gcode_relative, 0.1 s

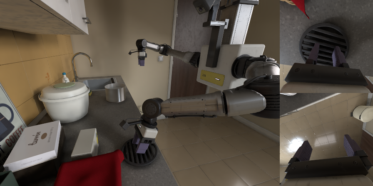R 476 -418 266, 1 1 -100, -8 -100 -2, 94. L 659 312 32, 35 3 -94, 8 -100 0, 41. Base. Camera 742 707 407, -20 -92 -34, -98 22 -1

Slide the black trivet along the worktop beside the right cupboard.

T2 G91 G1 X5.0 Y-17.2 Z0.0 A0.0 B0.0 C0.0 S41.6
